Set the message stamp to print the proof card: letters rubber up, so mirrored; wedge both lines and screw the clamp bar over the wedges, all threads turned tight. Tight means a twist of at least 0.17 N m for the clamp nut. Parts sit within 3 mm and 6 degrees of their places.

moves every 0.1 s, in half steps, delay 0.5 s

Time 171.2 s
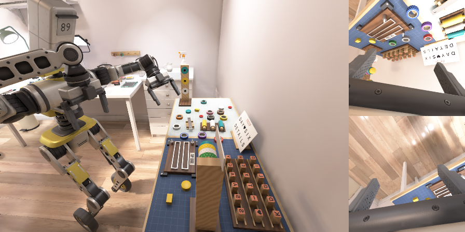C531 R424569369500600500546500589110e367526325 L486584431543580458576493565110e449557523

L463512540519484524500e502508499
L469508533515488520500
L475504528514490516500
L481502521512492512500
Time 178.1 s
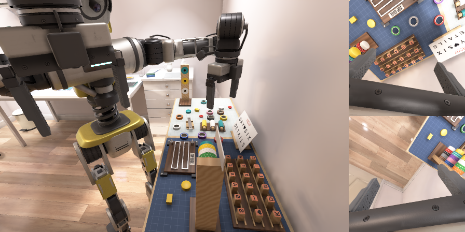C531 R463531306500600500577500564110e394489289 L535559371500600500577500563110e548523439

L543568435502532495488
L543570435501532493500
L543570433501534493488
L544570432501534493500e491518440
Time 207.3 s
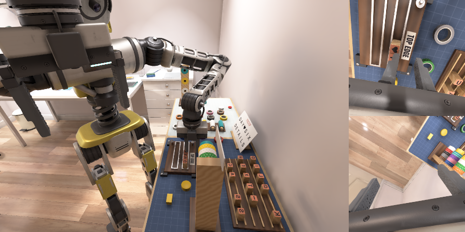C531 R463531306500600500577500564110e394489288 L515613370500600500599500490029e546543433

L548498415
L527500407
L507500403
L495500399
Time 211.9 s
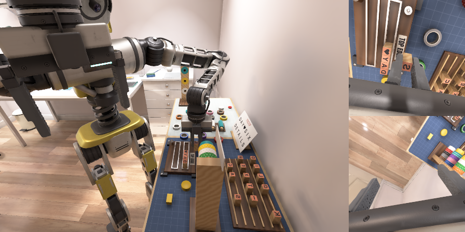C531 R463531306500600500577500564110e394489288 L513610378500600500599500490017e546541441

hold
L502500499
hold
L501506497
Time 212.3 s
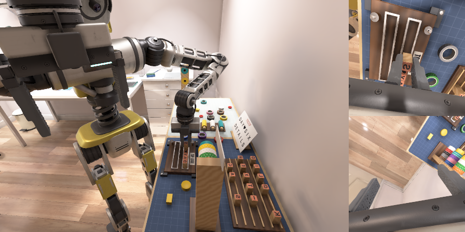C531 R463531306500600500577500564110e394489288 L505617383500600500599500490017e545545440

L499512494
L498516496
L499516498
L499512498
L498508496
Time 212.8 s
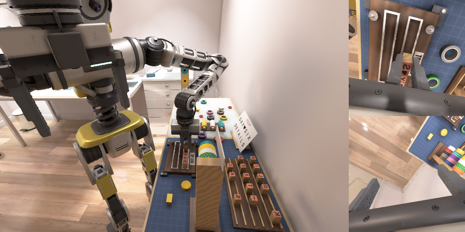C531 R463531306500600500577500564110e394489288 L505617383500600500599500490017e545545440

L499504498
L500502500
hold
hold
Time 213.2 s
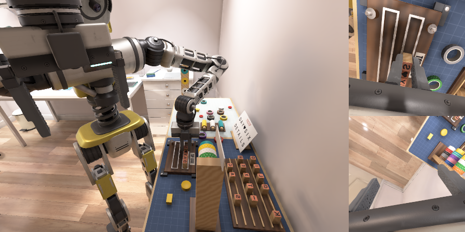C531 R463531306500600500577500564110e394489288 L505620382500600500599500490017e544547439

L500500500500500500510
L500500500500500500508
hold
hold
L500486500
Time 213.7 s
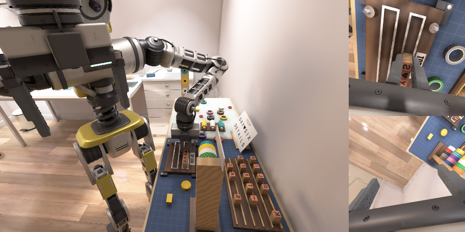C531 R463531306500600500577500564110e394489288 L504621381500600500599500490017e544547438

L500462500
L517454495500486500500
L544468485500464500500
L564484476500446500503
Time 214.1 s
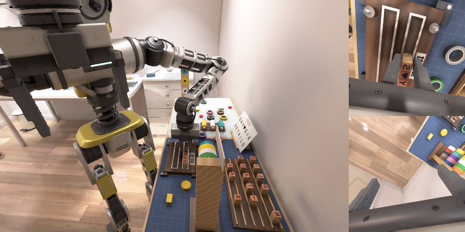C531 R463531306500600500577500564110e394489288 L504621381500600500599500490025e544547438

L573494472500438500500
L576498473500438500500
L576500473500438500500
L576500473500436500503e504492494
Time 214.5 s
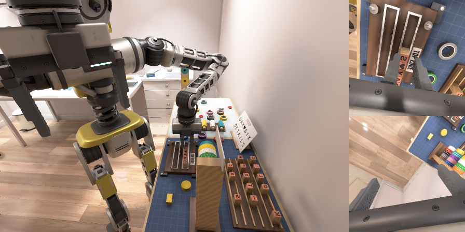C531 R463531306500600500577500564110e394489288 L509613380500600500600500503025e545543441

L573500472500436500500e505492487
L573500472500438500500
L576500473499438498500
L577500471499438498500
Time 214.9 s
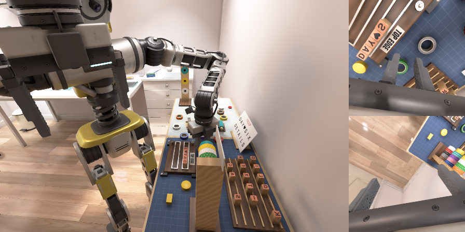C531 R463531306500600500577500564110e394489288 L525613374500600500587500549028e545542441

L574500465500438500500
L563500448500444500503
L543500424499458498500
L522500405499476498500
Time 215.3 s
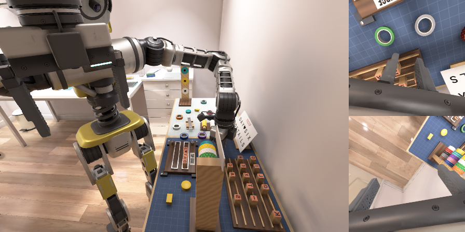C531 R463531306500600500577500564110e394489288 L542613368500600500554500584031e546541438

L505500397499490498500
L496500397e483504398
L491500401
L493498416
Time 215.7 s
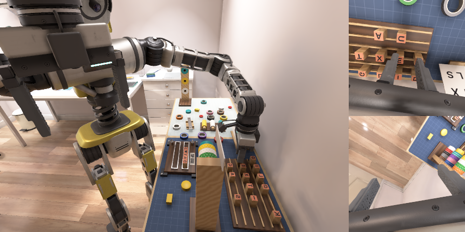C531 R463531306500600500577500564110e394489288 L555613358499600500518500598034e547543431

L496500441
L496500467
L499500487
hold
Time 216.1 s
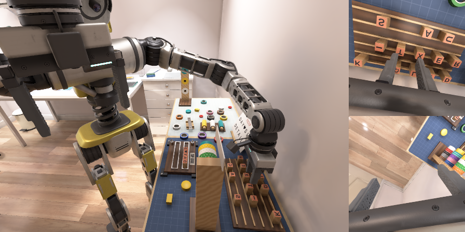C531 R463531306500600500577500564110e394489288 L556613336500600500510500599034e544546409

hold
L500500500
L500514500
L500536500
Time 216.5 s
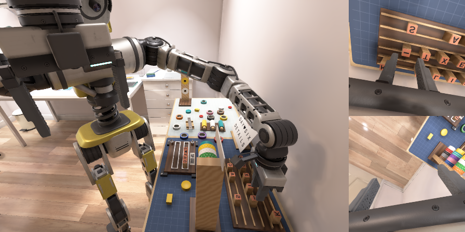C531 R463531306500600500577500564110e394489288 L555613325500600500511500599034e539546394

L500548500
L499546498
L500530500
L498514501
hold
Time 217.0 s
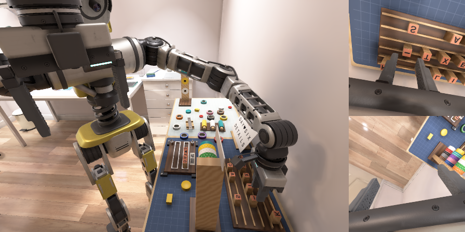C531 R463531306500600500577500564110e394489288 L555614325500600500511500599034e539547394

hold
L500498500500500500466
hold
hold
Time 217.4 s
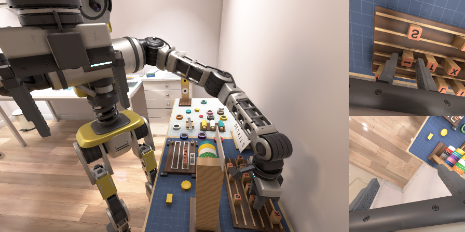C531 R463531306500600500577500564110e394489288 L555623325500600500511500599034e536551392

hold
hold
hold
L500472500
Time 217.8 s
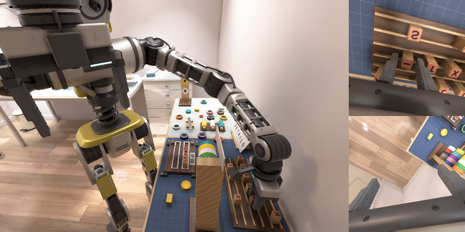C531 R463531306500600500577500564110e394489288 L555623325500600500511500599017e536551392

L500444500500502500500
L493436510501518502500
L487444519501538502500e524470529
L481466526500552500500
L476490530500562500500
L474502531502566499500
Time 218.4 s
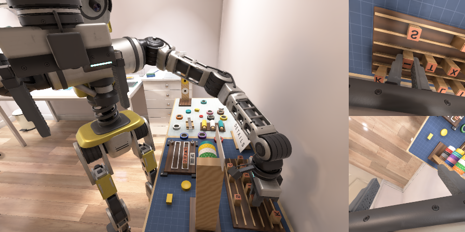C531 R463531306500600500577500564110e394489288 L555619324500600500511500599017e538548394

L476502530502566499500
L477500532501566502500
L477500532501566502500
L476500530500566500500e510490528
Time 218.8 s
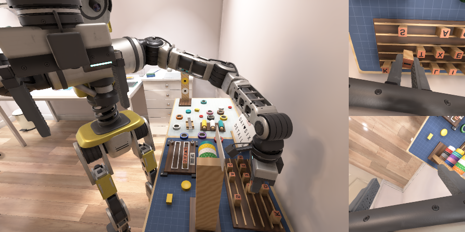C531 R463531306500600500577500564110e394489288 L551609329500600500541500591017e543544401

L476500530500566500500e509488526
L477500532500566500500e508492527
L475502533500566500500
L474500531500566500500
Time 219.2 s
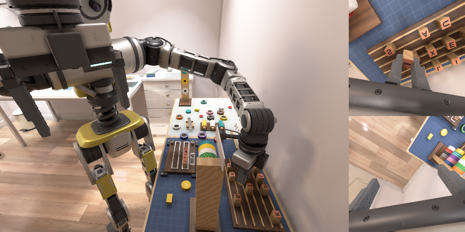C531 R463531306500600500577500564110e394489288 L546609336500600500581500559017e545544408

L476500530502566499500
L476500530502566499500
L476500530501566502500
L477500532501566502500
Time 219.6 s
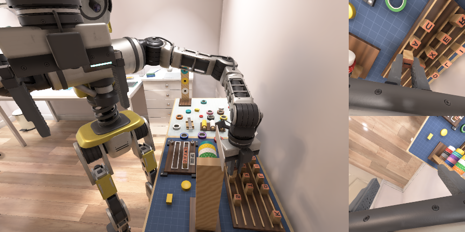C531 R463531306500600500577500564110e394489288 L541609343500600500599500512017e547542415

L475500533500566500500e503486523
L474500531500566500500
L476500530500566500500
L476500530500566500500
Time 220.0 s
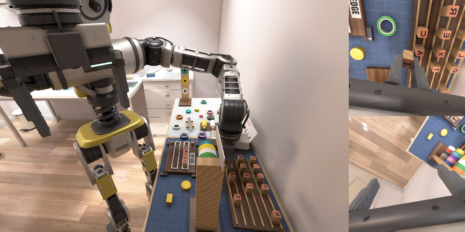C531 R463531306500600500577500564110e394489288 L536609349501600500595499467017e547542419

L477500532502566499500
L477500532502566499500
L476500530500566500500
L476500530501566502500
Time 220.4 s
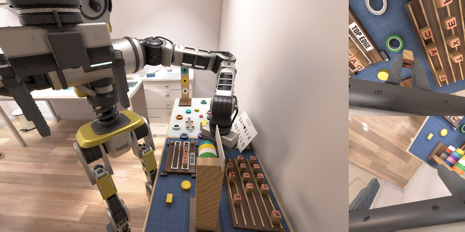C531 R463531306500600500577500564110e394489288 L530609357500600500562500421017e548539426

L477500532501566502500
L477500532500566500500
L474500531500566500500
L474502531500566500500e499488513
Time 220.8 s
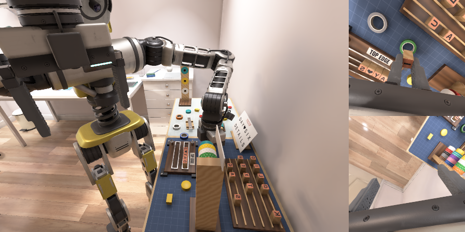C531 R463531306500600500577500564110e394489288 L525609363500600500521500402017e548538430

L476502530500566500500
L476500530500566500500
L477500532500566500500
L477500532500566500500
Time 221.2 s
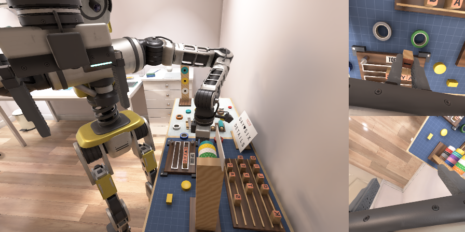C531 R463531306500600500577500564110e394489288 L519609371500600500465500406017e547537436

L476500530500568500500
L474500531500568500500
L476502530500564500500
L480510524500556500500
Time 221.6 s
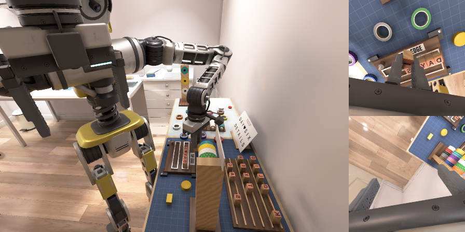C531 R463531306500600500577500564110e394489288 L514609377500600500428500431017e547535438

L483522516502546499500
L489532505502526499500
L496536495500508500500
L500524496
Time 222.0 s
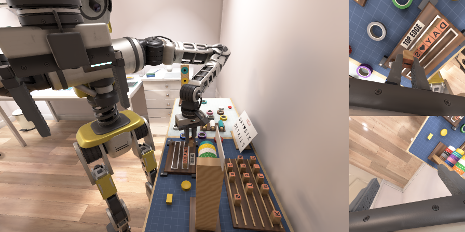C531 R463531306500600500577500564110e394489288 L508609385500600499402500482017e546535444

hold
L500500500
hold
hold
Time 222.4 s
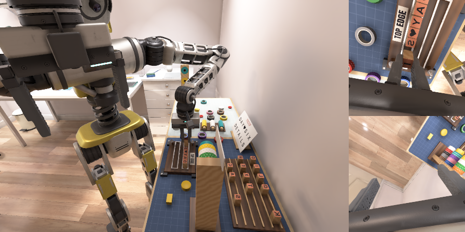C531 R463531306500600500577500564110e394489288 L505614388500600500400500509017e546537442

L499506498
L499514494
L500516496
L501514497
L501512497
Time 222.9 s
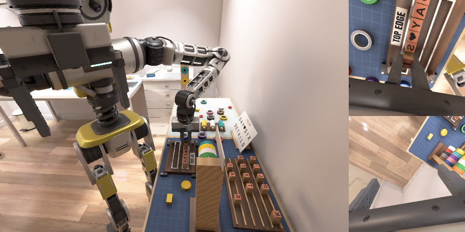C531 R463531306500600500577500564110e394489288 L505617387500600500400500510017e546538441

L499510498
L499504498
hold
hold
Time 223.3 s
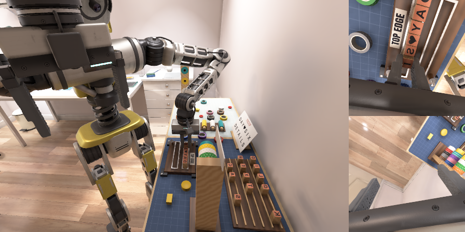C531 R463531306500600500577500564110e394489288 L505620386500600500400500510017e546540440

L500500500
L500500500500500500510
L500500500500500500508
hold
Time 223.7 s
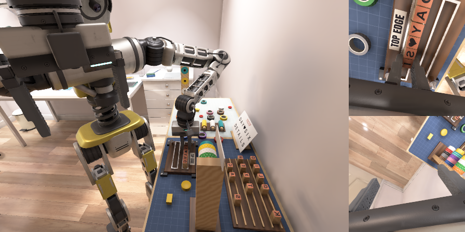C531 R463531306500600500577500564110e394489288 L505621386500600500400500510017e546540439

hold
L500496500
L500472500
L504450498500496500500
L517460488500472500500e505474507
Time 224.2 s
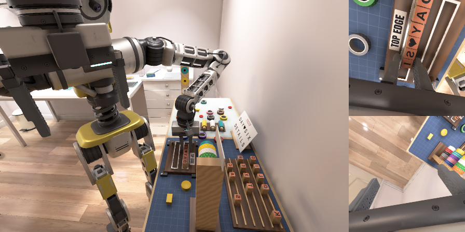C531 R463531306500600500577500564110e394489288 L505621386500600500400500510025e546540439

L529480476500448500500
L536494469500438500500
L537500470500434500503
L537500470500434500500
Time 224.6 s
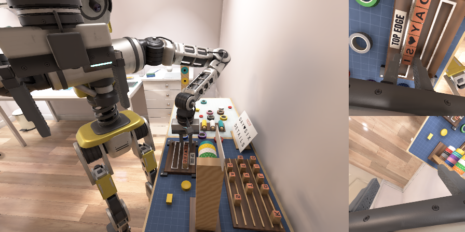C531 R463531306500600500577500564110e394489288 L505615386500600500400500508025e546538440

L537500470500434500500
L537500470500434500500
L537500470500434500500
L539500470500434500500
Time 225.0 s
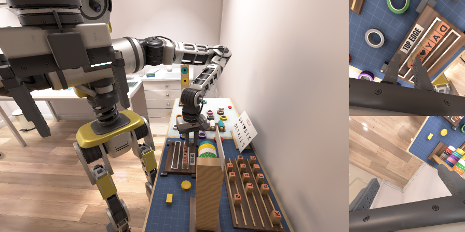C531 R463531306500600500577500564110e394489288 L513613380500600500407500464028e547536439

L539500470500434500500
L537500470500434500500
L537500470499434498503e503498481
L537500470499434498500
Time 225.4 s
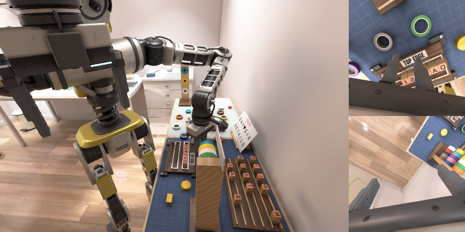C531 R463531306500600500577500564110e394489288 L520613374500600500431500427028e547537438

L537500470500434500500
L537500470500432500500
L537500470499434498500
L537500470500434500500
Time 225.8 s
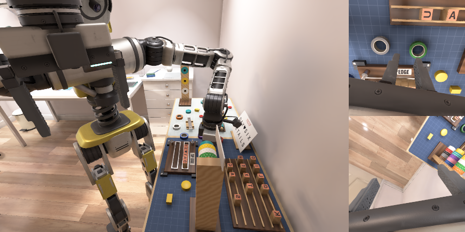C531 R463531306500600500577500564110e394489288 L528613367500600501476500403028e547538434

L537500470498434501500
L539500470499434498500
L537500470500434500503e500500471
L537498470500434500500
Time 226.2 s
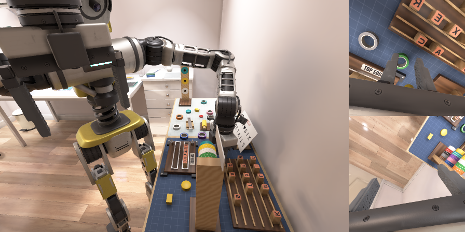C531 R463531306500600500577500564110e394489288 L538613360500600500533500406031e548539428

L537498470499434498500
L535500471500436500500
L533500475500442500500
L524500481499458498500
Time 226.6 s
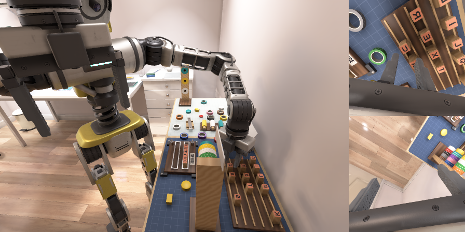C531 R463531306500600500577500564110e394489288 L545613354500600500571500429031e548540425

L516500486499474498500
L508500494500486500500
hold
hold
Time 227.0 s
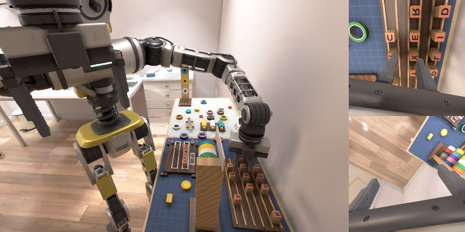C531 R463531306500600500577500564110e394489288 L554613347500600500597500477034e547542417

L498524501
L501548502
L501550502
L500538500
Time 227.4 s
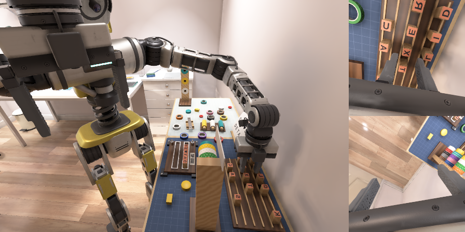C531 R463531306500600500577500564110e394489288 L556613345500600500599500490034e547542415

L500522500
hold
hold
L500500500500500500466
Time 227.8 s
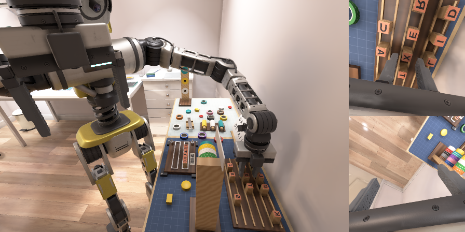C531 R463531306500600500577500564110e394489288 L556621345500600500599500490034e545545414

hold
hold
hold
hold
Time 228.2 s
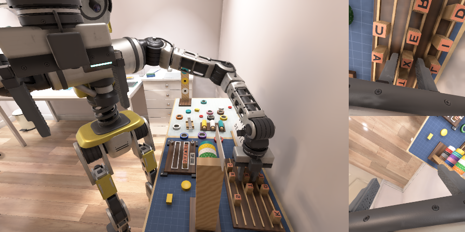C531 R463531306500600500577500564110e394489288 L556623345500600500599500489034e545547413

hold
L500474500
L500444500e509472511
L500422500e512460512
L500416500500500500500
L500430500
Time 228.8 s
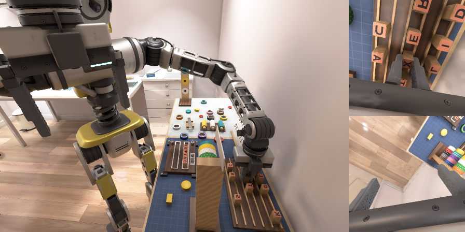C531 R463531306500600500577500564110e394489288 L556623345500600500599500489017e545547413

L500452500
L500476500
hold
hold
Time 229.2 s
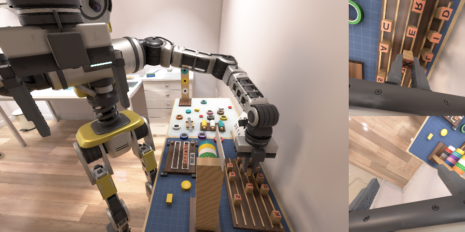C531 R463531306500600500577500564110e394489288 L556610345500600500599500489017e547542415

hold
hold
hold
L499502498
